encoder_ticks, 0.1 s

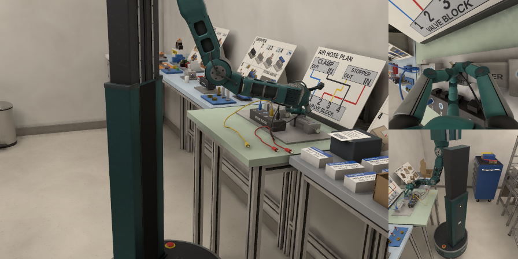R joints -20 15 65 90 -72 81, 422 346 70, -3 73 -68, 3 -68 -73, 2, tips 0 4 145, 11 6 151, -10 6 151. Torso joints 791. Base. Camera 760 -1366 535, -40 86 -31, 91 43 1
1818,2218,2793,3070,1231,2968,2,0,4,145,11,6,151,-10,6,151,791,0,0,2048

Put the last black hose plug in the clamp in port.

1818,2217,2796,3069,1231,2970,37,0,21,131,-25,-15,118,26,-15,117,791,0,0,2048
